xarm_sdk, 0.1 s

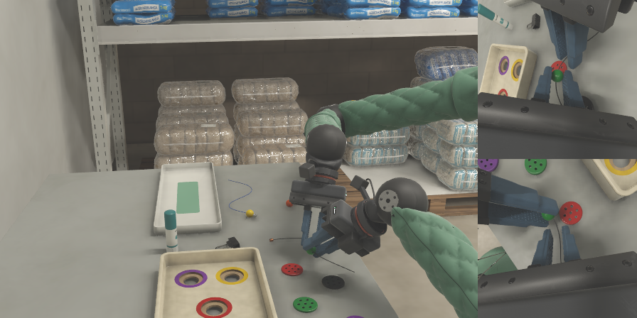R 666 -136 870, 31 42 -86, 84 -54 4, 16. L 676 -100 878, 51 -57 -64, -75 6 -65, 19. Camera 1042 716 1370, -24 -91 -33, -97 26 -2
right.set_servo_cartesian([666.3, -136.2, 870.3, 177.4, -31.1, 58.4])
right.set_gripper_position(125)
left.set_servo_cartesian([675.9, -99.7, 877.7, -134.4, -23.7, -116.6])
left.set_gripper_position(144)

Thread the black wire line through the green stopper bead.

right.set_servo_cartesian([666.3, -136.2, 870.3, 177.3, -31.1, 58.4])
right.set_gripper_position(124)
left.set_servo_cartesian([676.1, -99.8, 877.5, -134.4, -23.7, -116.6])
left.set_gripper_position(0)
